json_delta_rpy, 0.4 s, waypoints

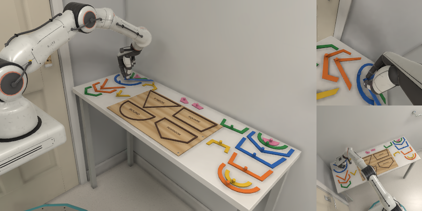R 776 234 50, 1 0 -100, 18 98 0, 0, tips 21 52 176, 23 79 178, 9 62 98, -14 57 87, -30 57 78. Base. Camera -182 -835 690, 66 56 -51, 66 -75 3

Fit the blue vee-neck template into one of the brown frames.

{"arm": {"position": {"x": -30.2, "y": -73.2, "z": 27.4}, "rotation": {"roll": -0.1, "pitch": 0.1, "yaw": -0.2}, "thumb": {"thumb_x": 1.3, "thumb_y": 9.1, "thumb_z": -2.1}, "index": {"index_x": 1.0, "index_y": -7.9, "index_z": -2.5}, "middle": {"middle_x": 0.1, "middle_y": 0.3, "middle_z": -6.5}, "ring": {"ring_x": -0.9, "ring_y": 1.4, "ring_z": -5.2}, "little": {"little_x": -0.3, "little_y": 1.9, "little_z": -4.9}}}
